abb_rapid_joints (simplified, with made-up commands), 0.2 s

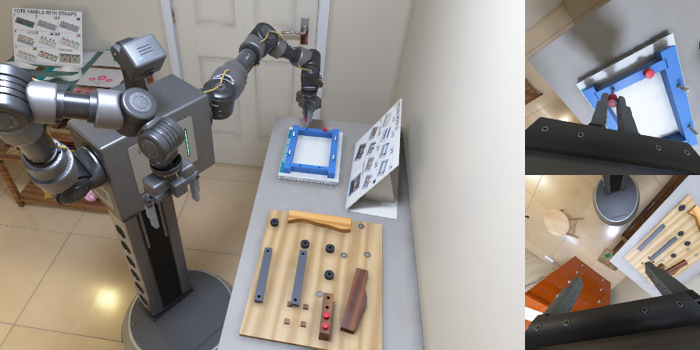R joints 161 17 -125 122 -42 52 -163, 364 -131 495, 0 0 -100, 0 100 0, 110. L joints 76 118 -114 75 -55 16 -46, 9 794 109, 0 0 -100, 99 -11 0, 16. Torso joints 801. Base. Camera 1043 -508 1282, -53 52 -67, 71 70 -1
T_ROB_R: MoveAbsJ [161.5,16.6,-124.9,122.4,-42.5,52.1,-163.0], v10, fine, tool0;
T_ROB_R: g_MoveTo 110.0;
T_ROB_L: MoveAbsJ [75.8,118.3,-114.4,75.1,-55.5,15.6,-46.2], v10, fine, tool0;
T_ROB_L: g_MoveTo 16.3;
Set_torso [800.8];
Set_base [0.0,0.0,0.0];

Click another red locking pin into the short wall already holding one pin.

T_ROB_L: MoveAbsJ [76.6,117.9,-115.8,74.8,-54.6,15.5,-46.0], v30, fine, tool0;
T_ROB_L: g_MoveTo 8.4;
Set_base [0.0,0.1,0.0];
